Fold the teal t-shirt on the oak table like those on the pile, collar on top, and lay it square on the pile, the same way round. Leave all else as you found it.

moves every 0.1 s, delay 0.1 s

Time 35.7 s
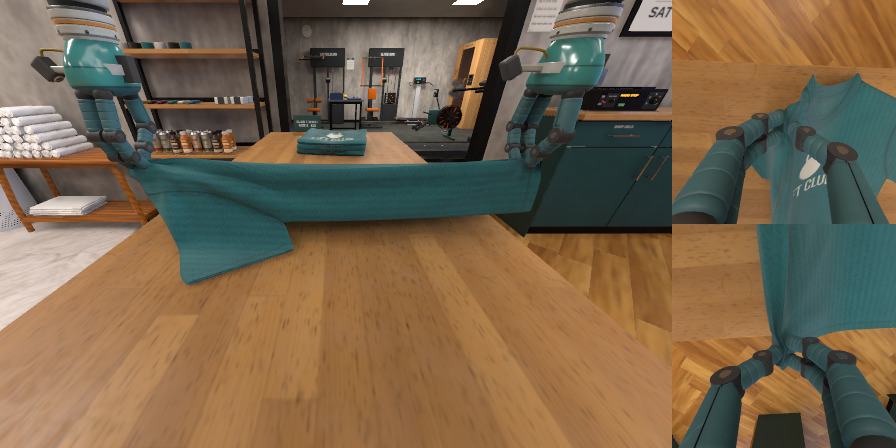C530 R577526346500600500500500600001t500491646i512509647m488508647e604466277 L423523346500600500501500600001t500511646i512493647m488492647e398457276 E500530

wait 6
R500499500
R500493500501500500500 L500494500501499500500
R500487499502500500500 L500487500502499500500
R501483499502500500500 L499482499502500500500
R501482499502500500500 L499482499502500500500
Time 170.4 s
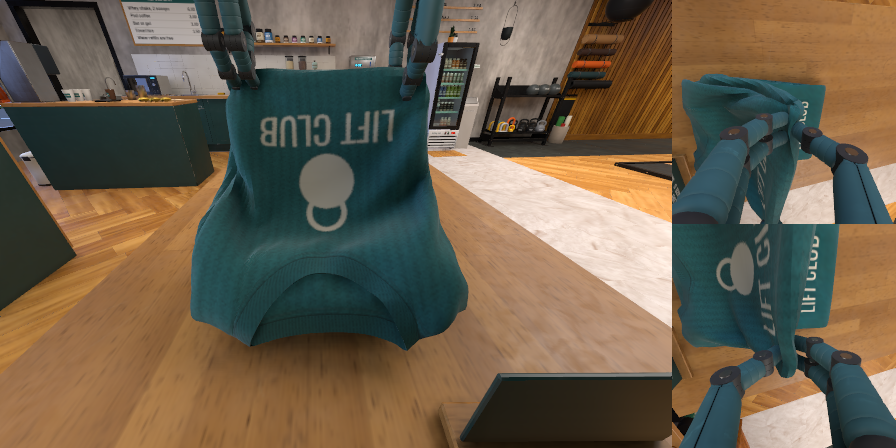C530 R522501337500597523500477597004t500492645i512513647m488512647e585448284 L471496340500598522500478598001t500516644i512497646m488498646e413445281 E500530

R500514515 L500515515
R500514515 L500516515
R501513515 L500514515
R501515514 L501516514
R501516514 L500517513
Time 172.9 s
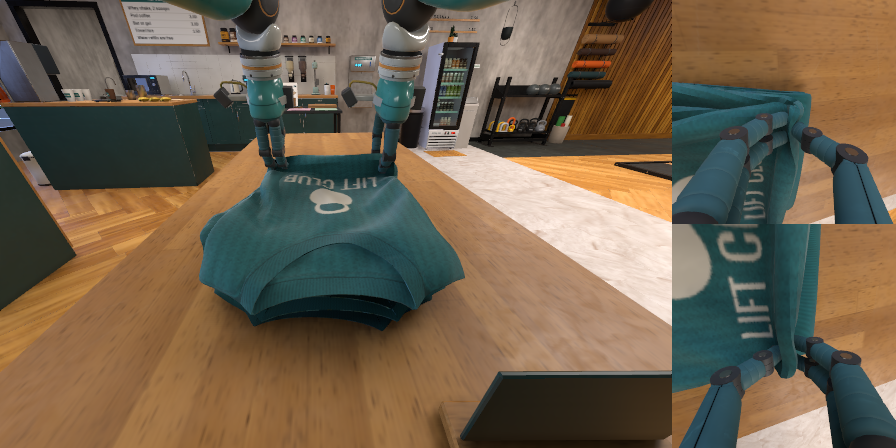C530 R523534366500597524500476597004t500492645i512513647m488512647e565469290 L472531369500597524500476597001t500516644i512497646m488498646e438468289 E500530

hold
hold
R501501502 L500501502
R500502503 L500501503
R499502503501500500500 L501502503501500500500
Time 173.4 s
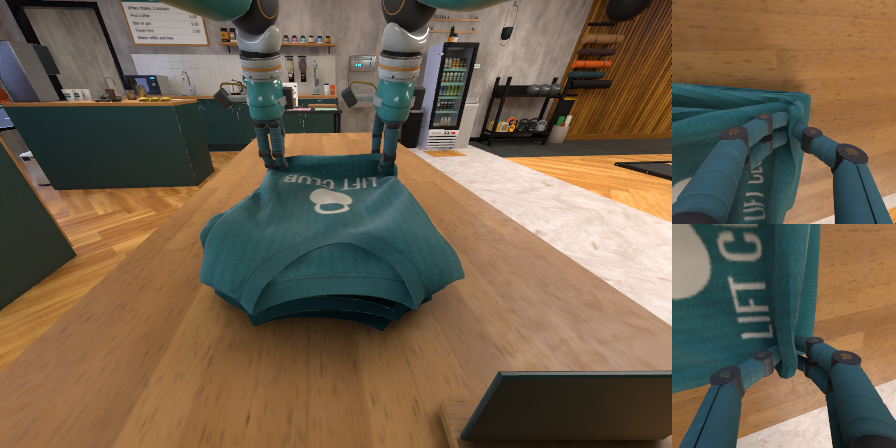C530 R523534366500597525500475597004t500492645i512513647m488512647e565469290 L472531369500597525500475597001t500516644i512497646m488498646e438468289 E500530

R500502504502500500500 L500502504
R501503505 L500503504502500500500
R501504505502500500500 L500503505
R500504505 L499504506502500500500
R500503505502500500500 L500504506502500500500
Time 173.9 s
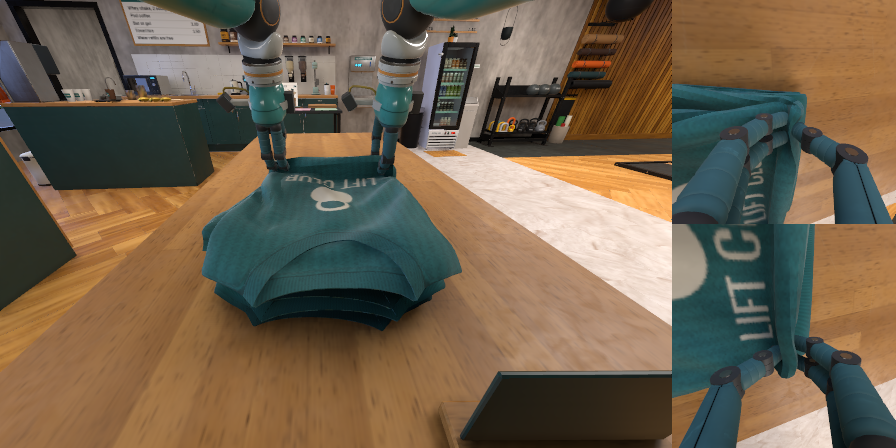C530 R523536368500596527500473596004t500492645i512513647m488512647e564470290 L472533372500596527500473596001t500516644i512497646m488498646e440469289 E500530

R499503506502500500500 L500504505502500500500
R500504506502500500500 L500503505502500500500
R500504505502500500500 L500503506502500500500
R500503505 L500504505
R500503505502499500500 L500504504502500500500
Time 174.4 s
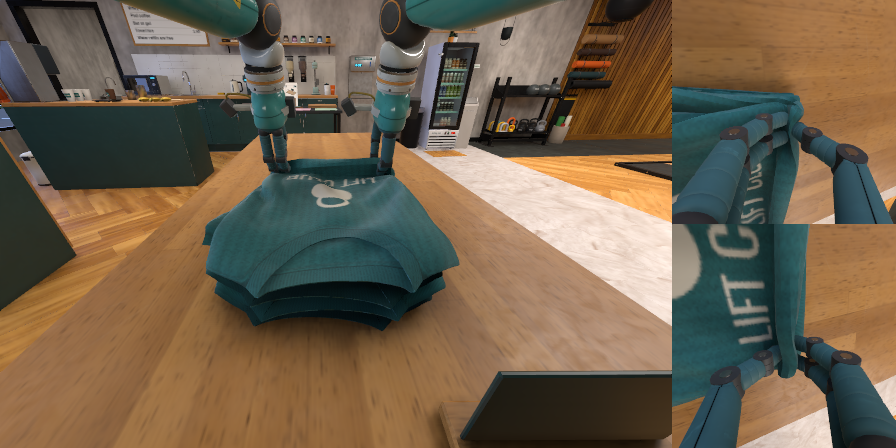C530 R523538371500595530501470595004t500492645i512513647m488512647e562471290 L472534375500595530500470595001t500516644i512497646m488498646e442471289 E500530

R500503505 L500503505
R501503504501500499500 L500503504
R500502504501500500500 L500502503501499500500
R500501503501500500500 L500502502
hold
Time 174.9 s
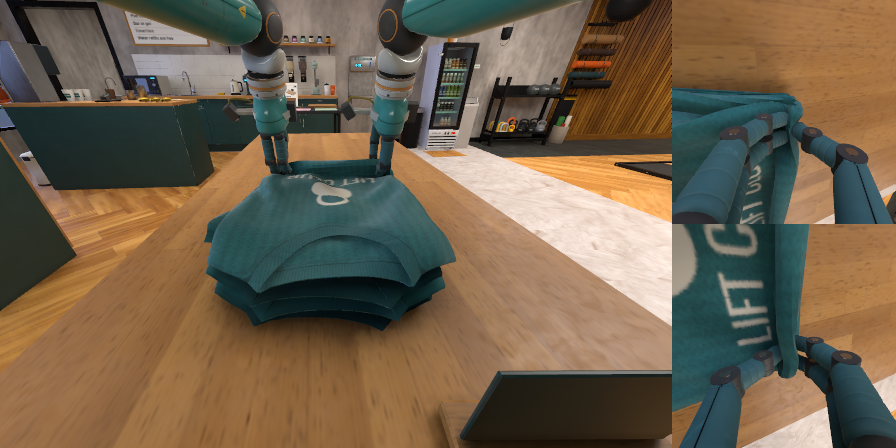C530 R523539373500595532500468595004t500492645i512513647m488512647e560472290 L472536377500595532500468595001t500516644i512497646m488498646e444472289 E500530

L500501501
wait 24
Rt500515492i500486494m500486494 Lt500484493i500511494m500509494
Rt500498498i500500498m500500498 Lt500498498i500493499m500492499
Rt500481500i500513499m500514499 Lt500512501i500477500m500476501
Rt500477501i500516499m500517499 Lt500516501
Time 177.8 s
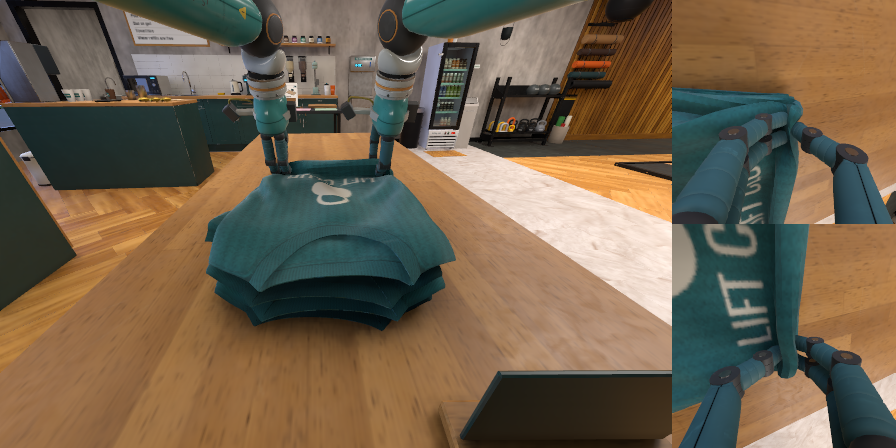C530 R523539373500595533500467595005t500491644i512514647m488513647e559472290 L472536377500595533499467595002t500515644i512496646m488497645e445472289 E500530

R500501500t500477502i500516500m500518500 Lt500517502i500475500m500474501
Rt500483500i500508500m500509500 Lt500508501i500480500m500480500
Rt500487500m500503500 Lt500502501i500484500m500483500
Rt500489500 Lt500499500i500489500m500487500
Rt500492501i500499500m500499500
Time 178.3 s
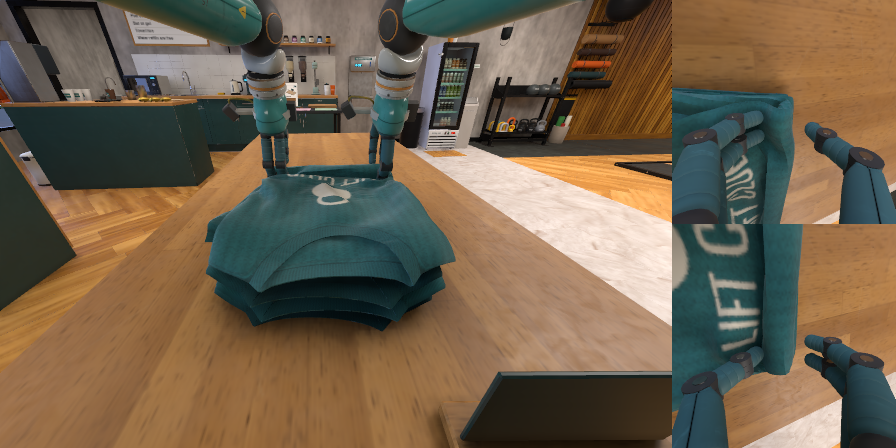C530 R523539374500594533500467594045t500468644i512530646m488531646e559472290 L472536377500594533499467594046t500532646i512468646m488469646e445472289 E500530

Rt500494502 Lm500493501
R500502500500500500500 L500502500i500496501m500494501
R500501501501500500500t500495502 L500502501501501500500i500497502m500495502
R500501502t500495502 L500501503i500498502m500496502
R500501504502500500500t500496502 L500500504502500500500i500499502m500497502
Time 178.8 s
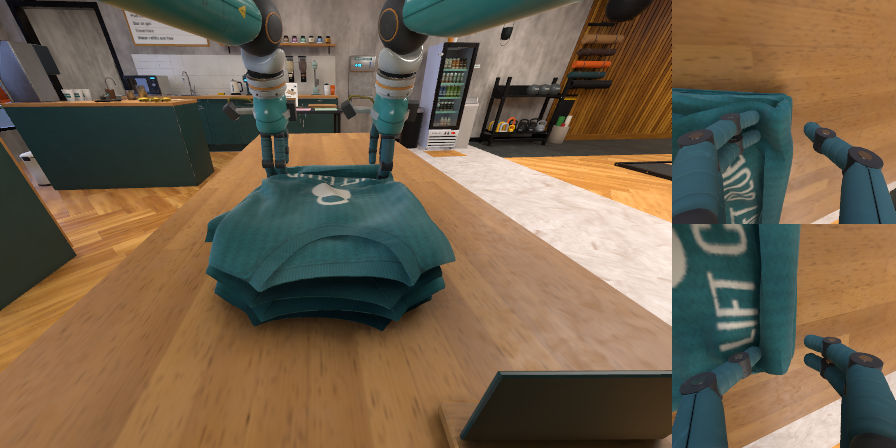C530 R523538374500594533500467594047t500466645i512530646m488530646e559472290 L472535378500594533500467594048t500531646i512465646m488466646e445472289 E500530

R500500505503500500500e498497500 L500500505i500501501m500498502
R500500506t500499501e498497500 L500500506503500500500i500503501m500500501
R500501507503500500500t500501500e498499500 L500500507503500500500i500504500m500502501
R500501506503500500500t500503500e500501500 L500501507503500500500i500504500m500504500
R500499507503500500500t500504500 L500498507504500501500i500504500m500505500
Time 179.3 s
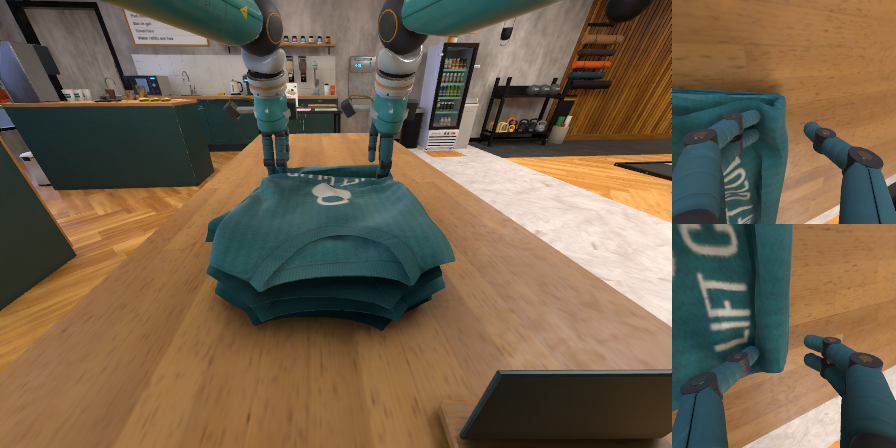C530 R523537376500593537500463593049t500463646i512530646m488530646e558472290 L472534380500593537500463593048t500531646i512466647m488465647e446472289 E500530

R500501506503500500500t500505500 L500500506503500501500i500504500m500505500
R500498505503500500500 L500498506503500500500
R501498505503500500500t500504499 L501498505i500503499m500503499
R500499504 L500499504502500500500m500503499
R500499503501500500500t500502499 L500499503m500501499
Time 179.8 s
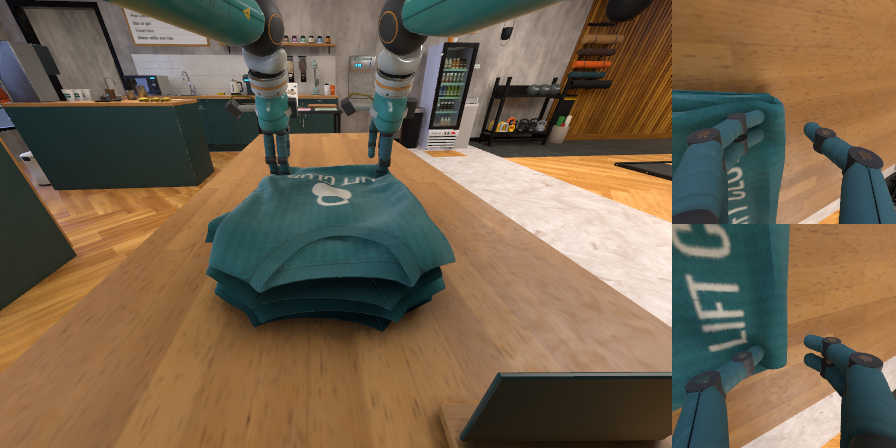C530 R523537379500591541500459591043t500469646i512530646m488530646e558472290 L473534383500591541500459591043t500531646i512471647m488470647e448473289 E500530

R500495502501500500500t500500499 L499495502501500500500
R500490502t500499500 L500489502m500499500
R500485501 L500484502i500499500
R500483500 L501483501
R500482500 L500483500
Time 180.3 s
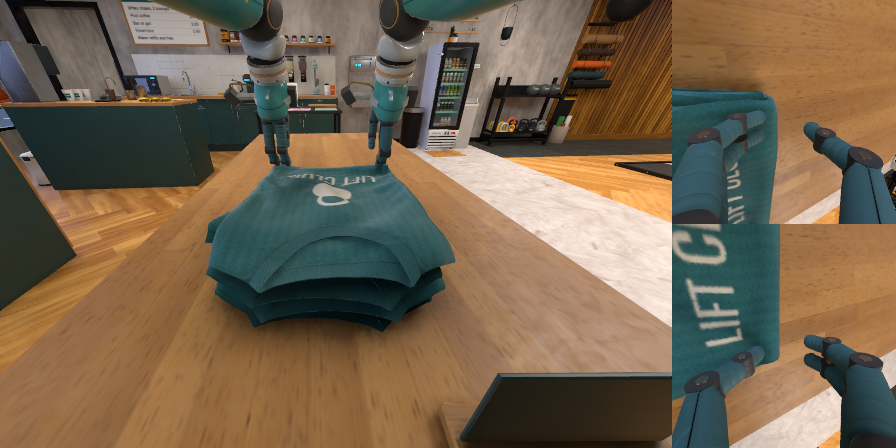C530 R523531380500591542500458591043t500469645i512530646m488530646e558470290 L473528384500591542500458591043t500531646i512471646m488471646e448470289 E500530

R499483500 L499482500i500499500
R500483499499500500500 L500482499499500500500
R500482498497500500500 L499483498497500500500
R500483496496500500500 L498483495495500500500
R500483493496500500500 L498482492495500500500
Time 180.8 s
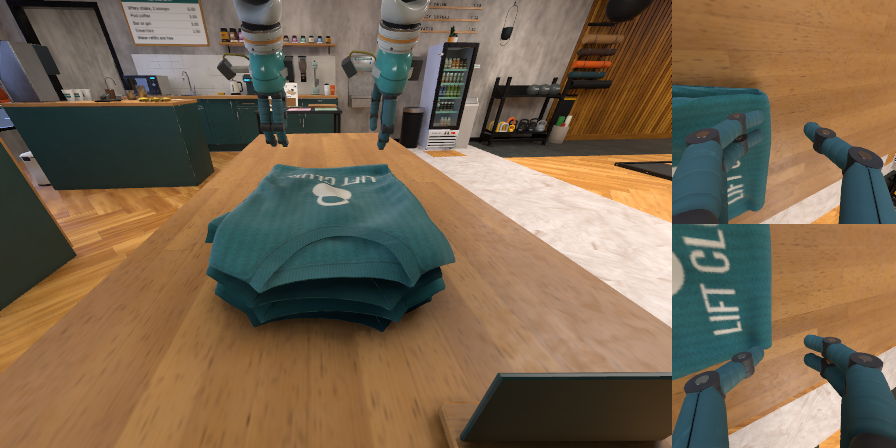C530 R523521380500592540500460592043t500469645i512530646m488530646e558464290 L472518383500592540500460592043t500531646i512471646m488471646e449465289 E500530

R500483490495500500500 L496482489495500500500
R500483486494500500500 L494482486495500500500
R500483484495500500500 L493484484494500500500
R500484483495500500500 L493485483494500500500
R500486482494500500500e509487499 L494486482494500500500
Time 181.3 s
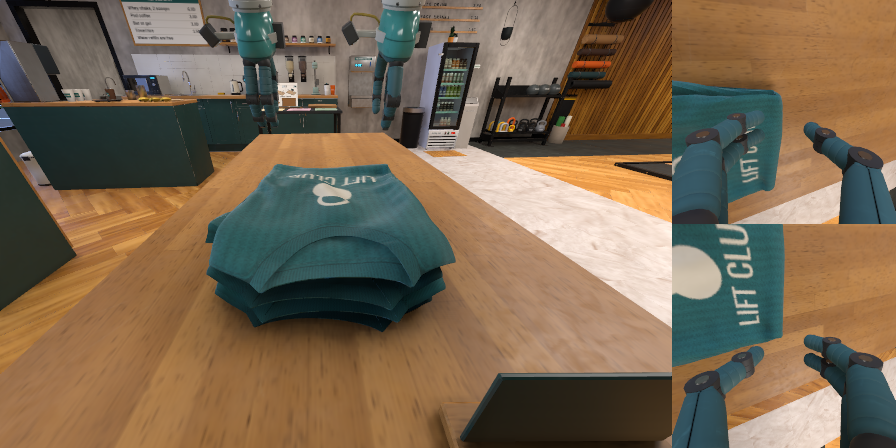C530 R523512373500595532500468595043t500469645i512530646m488530646e560459290 L469508376500595530500470595043t500531646i512470646m488471646e443458289 E500530

R500487481494500500500 L494487481494500500500
R500488481494500500500 L494489481494500500500
R500489482494500500500 L495489482495500500500
R500490482494500500500 L496490482495500500500
R500491482495500500500 L496490481494499499500
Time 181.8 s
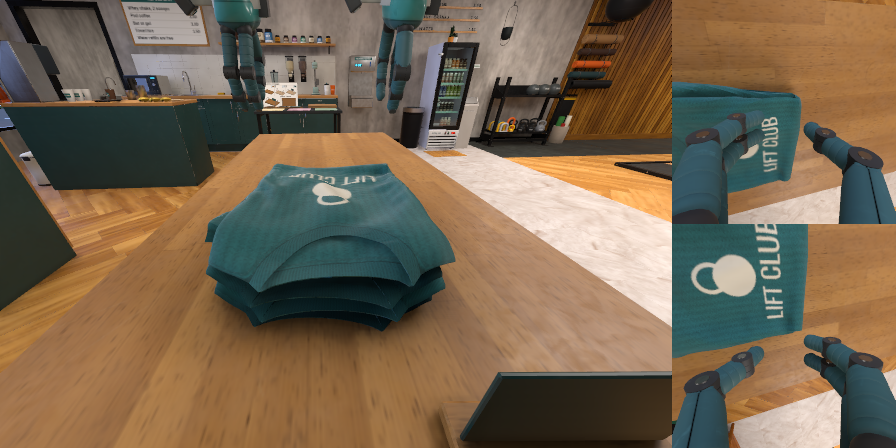C530 R523505362500598521500479598043t500469645i512530646m488530646e565453289 L466501365500598521500479598043t500531646i512470646m488471646e433452288 E500530

R500491481495499500500 L497491480494499499500
R500492481495500500500 L497492480495500500500
R500493481495500500500 L497492480495500500500
R500493481495500500500 L497493481495500500500
R500494481495500500500 L497495481496500500500
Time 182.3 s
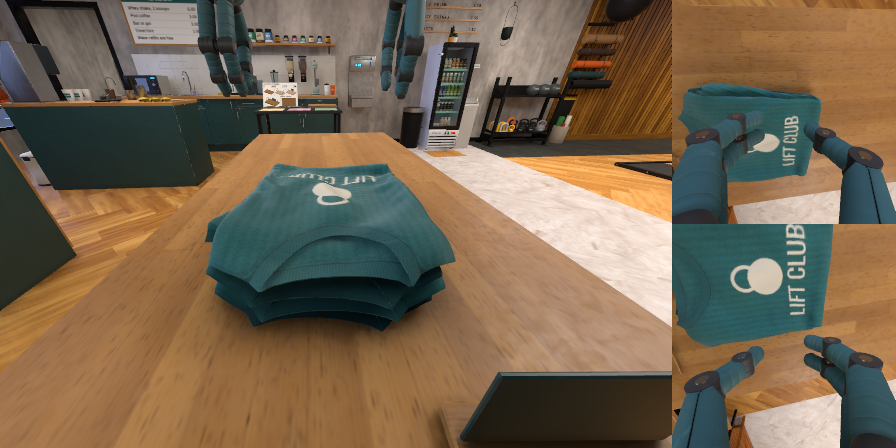C530 R523500352500599513500487599043t500469645i512530646m488530646e571450288 L464496354500599512500488599043t500531646i512470646m488471646e425449286 E500530

R500495482495500500500 L497495481496500500500
R500496483496500500500e506494497 L497496482496500500500
R500497483496500500500e506494497 L498497482496500500500
R500497484496500500500e506497498 L498497483496500500500
R500500485496500500500 L498500485496500500500
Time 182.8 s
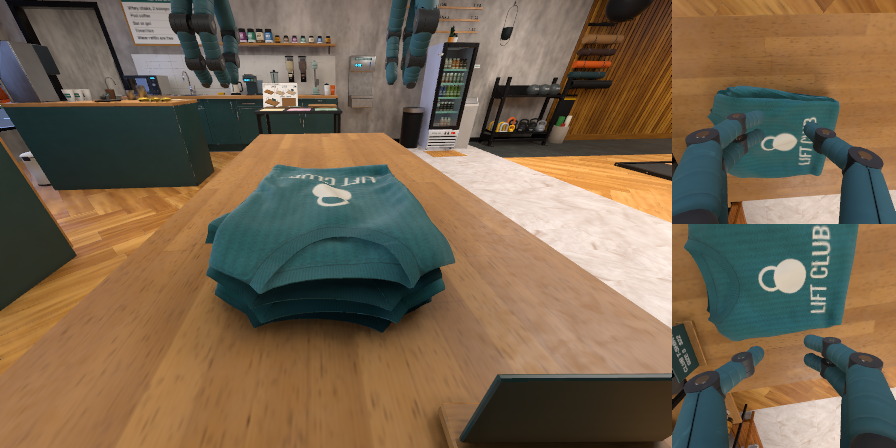C530 R523498342500600505500495600043t500469645i512530646m488530646e575448286 L463494343500600505500495600043t500531646i512470646m488471646e418447283 E500530

R500499487497500500500 L499499487497500500500
R500498489498500500500 L499498488498500500500
R500499492498500500500 L499499491498500500500
hold
hold
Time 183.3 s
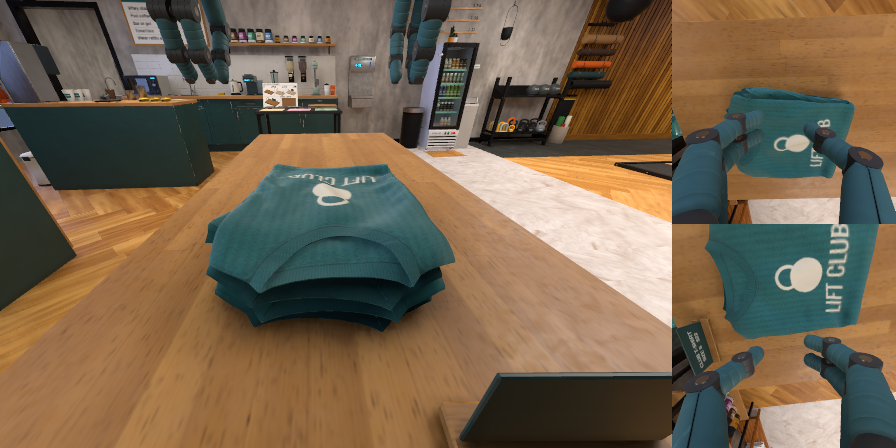C530 R523497336500600500500500600043t500469645i512530646m488530646e578447286 L462494337500600500500500600043t500531646i512470646m488471646e414446282 E500530

hold
L500500500
R500500501t500505500i500496500m500495500 L501500501t500495500i500505500m500505500
R500500506501500500500 L502500506501500500500
R500501511502500500500t500505500i500496500 L504501511502500500500t500495500
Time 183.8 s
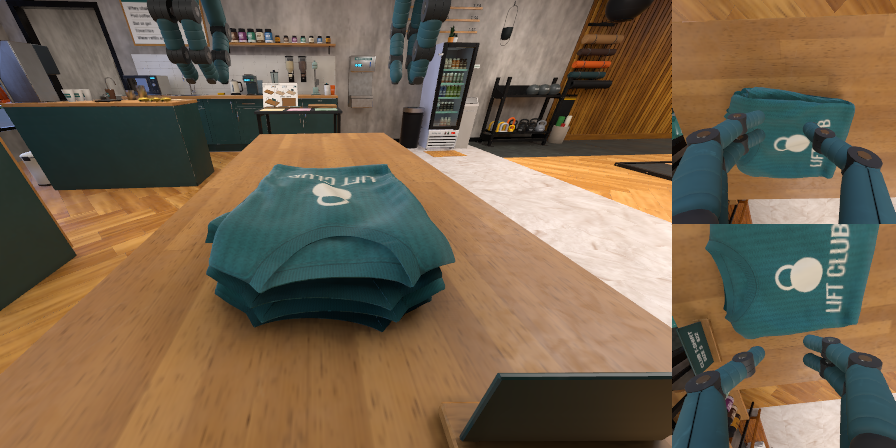C530 R523497337500600500500500600039t500471645i512528646m488528646e578447286 L463494338500600500500500600039t500529646i512472646m488473646e414446282 E500530

R501502514503500500500t500505500i500496500m500496500 L505502513503500500500t500495500i500505500m500505500
R501502515503500500500t500505500i500496500m500496500 L506503514503501500500t500495500i500505500m500505500
R500503515503500500500t500505500i500496500m500496500 L506503516503500500500t500495500i500505500
R500504516504500500500t500505500i500496500m500496500 L506504517503500500500t500495500i500505500m500505500
R501505517504500500500t500505500i500496500m500496500 L506505517504500500500t500495500i500505500m500505500
